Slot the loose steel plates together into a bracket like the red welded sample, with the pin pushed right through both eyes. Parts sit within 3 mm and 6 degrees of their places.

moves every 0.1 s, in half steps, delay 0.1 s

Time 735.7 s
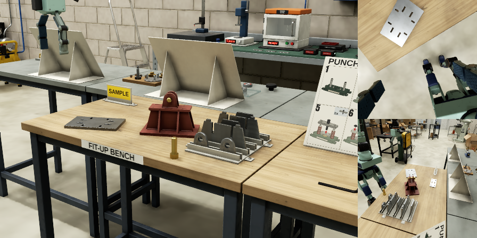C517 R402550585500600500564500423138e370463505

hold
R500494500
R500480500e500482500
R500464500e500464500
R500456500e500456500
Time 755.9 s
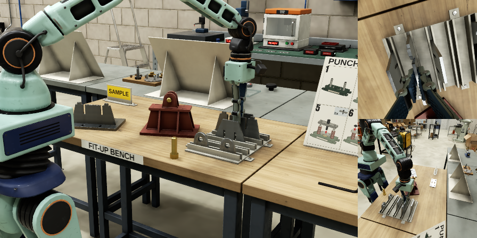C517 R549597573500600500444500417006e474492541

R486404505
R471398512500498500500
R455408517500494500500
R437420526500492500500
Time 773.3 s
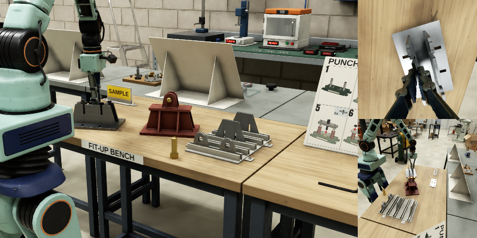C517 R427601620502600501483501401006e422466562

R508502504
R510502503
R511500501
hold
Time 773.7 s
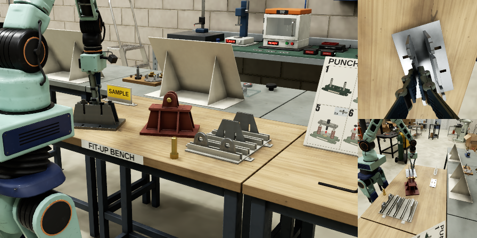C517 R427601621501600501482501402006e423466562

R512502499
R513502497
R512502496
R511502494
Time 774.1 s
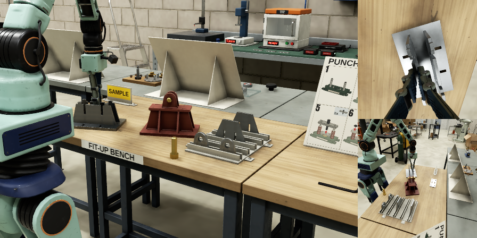C517 R428601620501600502481502402006e423466561

R509502493
R510502490
R508502491
R507502492
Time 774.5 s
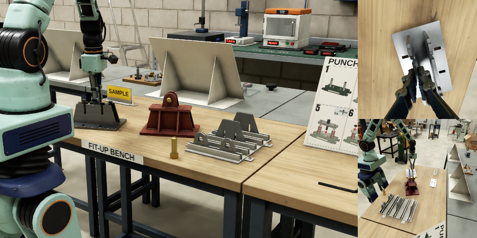C517 R428601620501600503481503402006e423465560

R502498499500500500500
hold
hold
hold
hold
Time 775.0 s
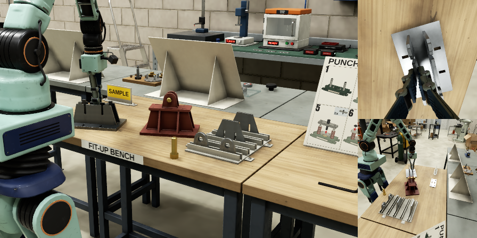C517 R428601620501600503481503402006e423465560

R502500499500500500516
hold
R500500500
hold
hold
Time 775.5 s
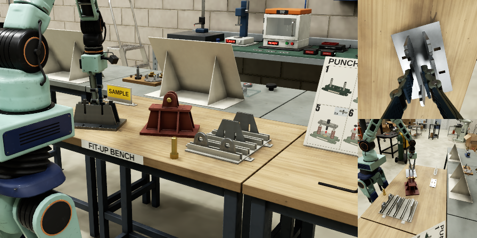C517 R428601620501600503481503402022e423465560

hold
hold
hold
hold
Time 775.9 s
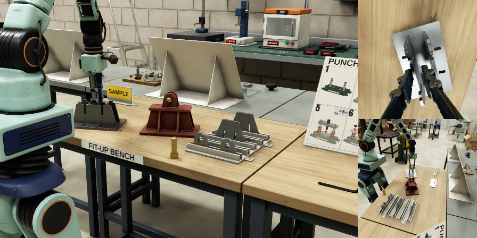C517 R428601620501600503481503402022e423465560

R500496500
R500478500
R503456500
R514432495500502500500
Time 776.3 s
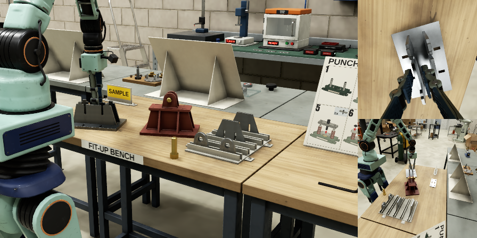C517 R428597620501600503481503402022e422463557

R527418486
R555428473498506501500
R578448460498508501500
R593468453498510501500
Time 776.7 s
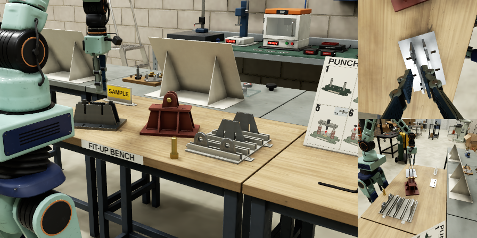C517 R437582615501600503478503402022e421457545

R598478450498510501500
R599486448498510501500
R599492448499510498500
R600496450499510498500
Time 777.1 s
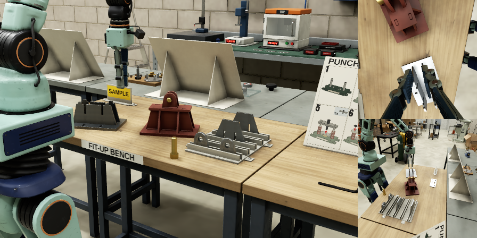C517 R458577604500600502471502404022e425456540

R599498451497510500500
R598500450497510500500
R598500450499512498500
R598500450500512500500e543514490
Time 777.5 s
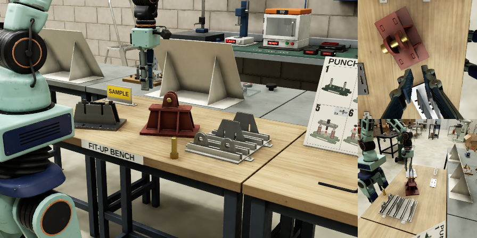C517 R480577593500600501464501407022e432458539

R599500448500510500500e547516489
R599502448499510498500e545518493
R598502450499510498500
R598504450499510498500
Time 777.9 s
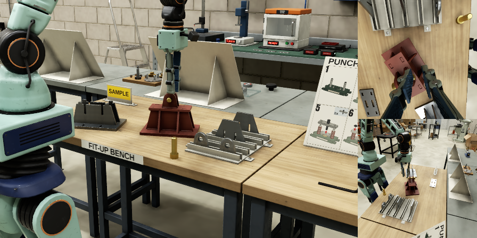C517 R502577582500600501456501410022e443463537

R599506448499510498500
R599510448499510498500
R598516450500510500500
R594524452500510500500
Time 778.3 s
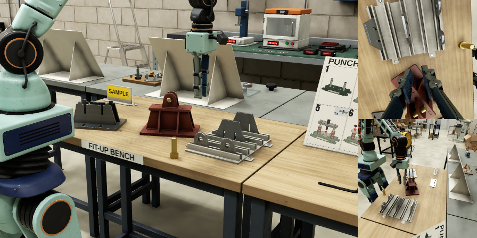C517 R524578572500600500450500414022e456471536

R589534454499510498500
R564542468
R538544481500504497500
R517528492
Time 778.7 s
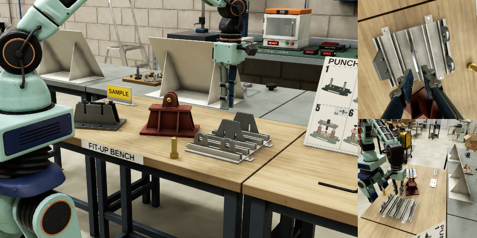C517 R540586563499600500445500417022e467481536

hold
R498500501
hold
R500502500
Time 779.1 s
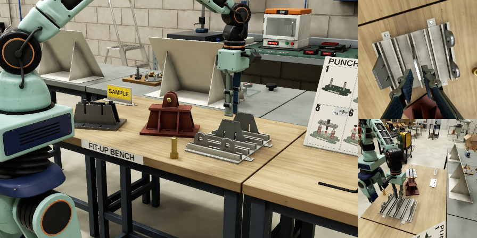C517 R542589563500600500444500417022e467481536

R501512502
R500524503
R500534503498500501500
R498538501e513516500
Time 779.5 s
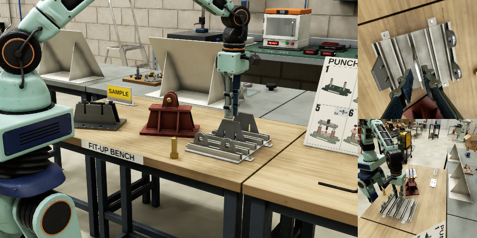C517 R542592563500600500444500417022e469483537

R500534500
R499526498
R499514498
R500504500
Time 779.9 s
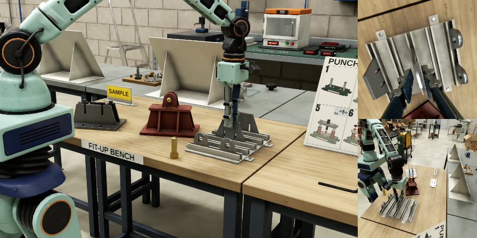C517 R541599563500600500444499417022e471485537

hold
hold
R500500500500500500478
hold
hold
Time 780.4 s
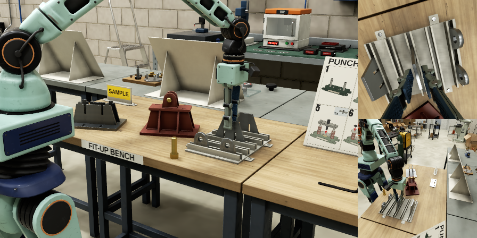C517 R542599563500600500444500417015e471485536

hold
hold
hold
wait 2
R501480502
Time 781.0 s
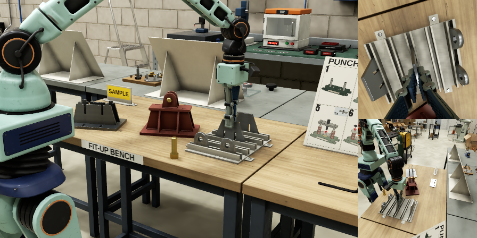C517 R542599563500600500444500417006e471485537

R498456501
R494428505502496499500
R482412509500490500500
R463408518500480500500
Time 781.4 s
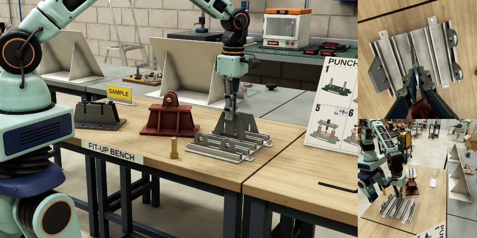C517 R540588563500600500446500416006e466479535

R447418526500472500500
R436434532500468500500
R434450533498466501500
R433462534500464503500
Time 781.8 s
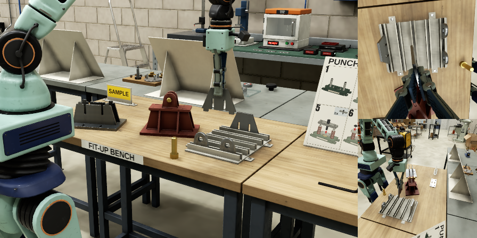C517 R528572569501600500465501406006e453468534

R430470534500464503500
R432476533501464502500
R433480534500464500500
R433484534498464501500
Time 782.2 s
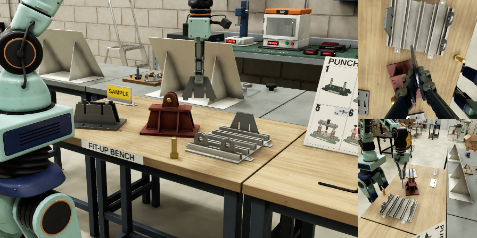C517 R513566576501600500492500400006e444462533

R433488534500464503500
R432490533501464502500
R432490533500464500500
R431492535500464500500
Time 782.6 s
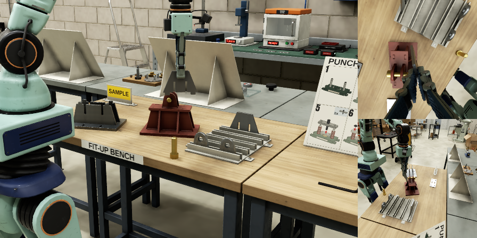C517 R498564584501600500520500402006e436458532

R433494534500464503500e478490494
R433492531500464503500e479492493
R433492531501464502500
R431494535500464500500
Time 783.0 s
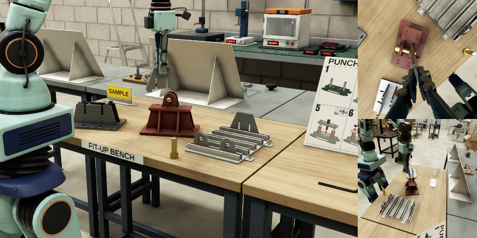C517 R483562591501600500546500411006e430455531

R431494535500464500500
R430496534500464503500
R432496533500464503500
R433498534500464500500
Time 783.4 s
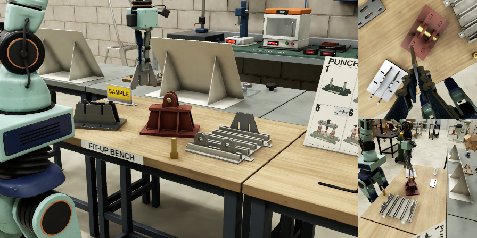C517 R468562598500600500569499427006e425454532

R433502534500464500500
R432504533501464502500
R432508533501464502500
R433514534501464502500
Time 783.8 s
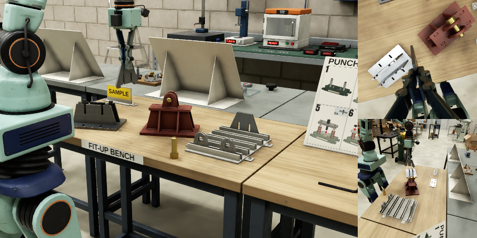C517 R453563606501600500586499449006e422454534

R433522534500464500500
R436536532500466500500
R441550528501470502500
R461554518500480503500
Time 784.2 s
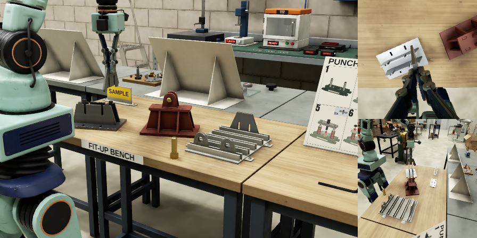C517 R439569613501600500596499473006e424456540

R482546509500490500500
R494526502
hold
R502496499501500502500
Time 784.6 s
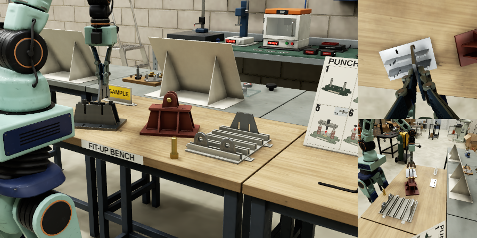C517 R435578614501600500598499480006e426458543

hold
R500498500
R500500500
R500510500499500498500
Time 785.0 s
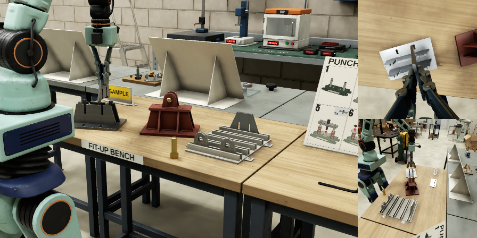C517 R435578614500600500598500480006e426458543

R499522498499498498500
R497530500e517510515
R499530498
R500528500
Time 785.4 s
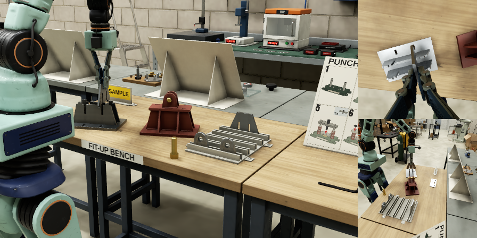C517 R435583614501600500598499481006e429459546

R499530498
R500530500
R500528500
R500528500
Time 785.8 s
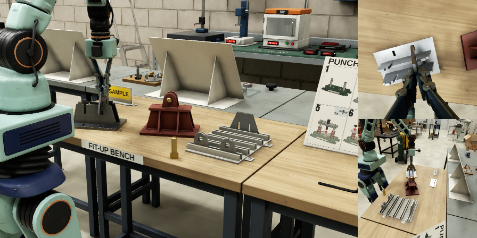C517 R435590614501600500598499481006e431462550

R499530498
R500528500
R499522498
R499512498
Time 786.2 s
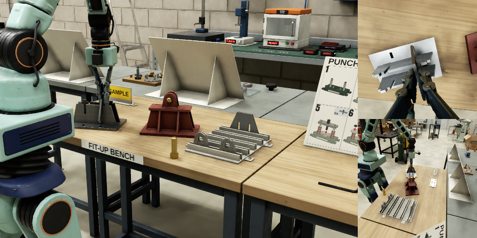C517 R435596614501600500598499481006e433464553

hold
R500498500
hold
R500500500
R500502500
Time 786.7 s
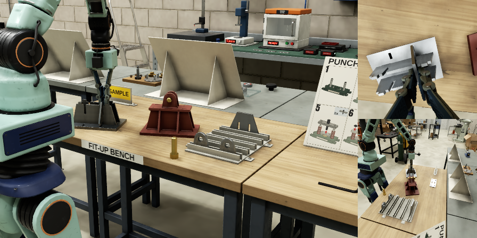C517 R435598614501600500598499481006e433465554

R500506500
R500508500
R500508500
R500508500
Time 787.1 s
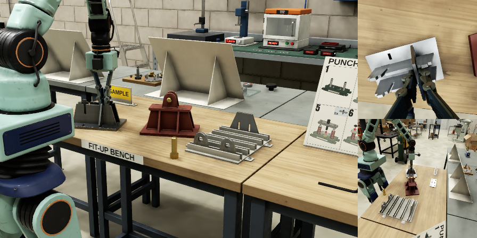C517 R435599614501600500598499481006e433465555

R500508500
R500508500
R500506500
R500508500
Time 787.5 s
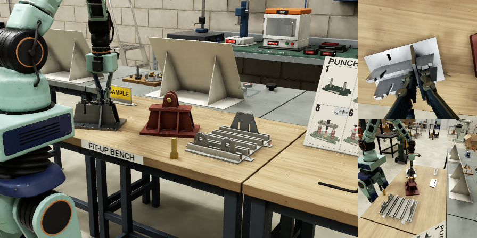C517 R435600614501600500598499481006e434466556

hold
hold
R501500502
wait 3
R500498500
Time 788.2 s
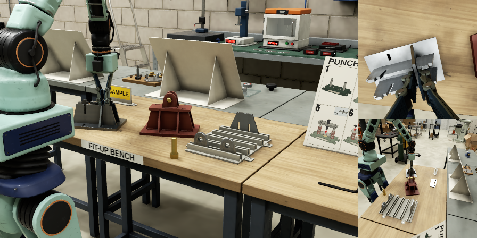C517 R435600614501600500598499481006e434466556

hold
hold
hold
R500500500500500500516
hold
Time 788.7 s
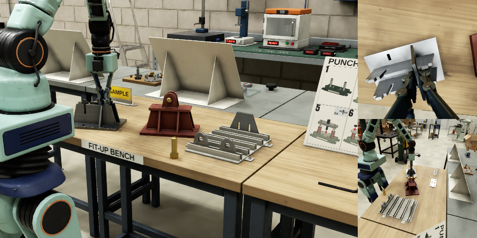C517 R435600614501600500598499481006e434466556

hold
hold
hold
hold
R500484500
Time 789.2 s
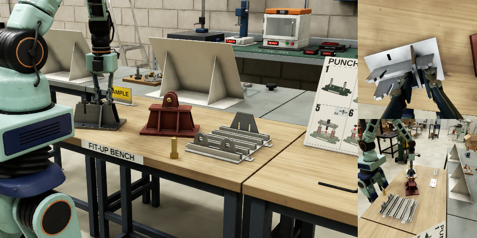C517 R435600614501600500598499481022e434466556

R502462499
R510434497500498500500
R524416494500494500500
R549416488500486503500
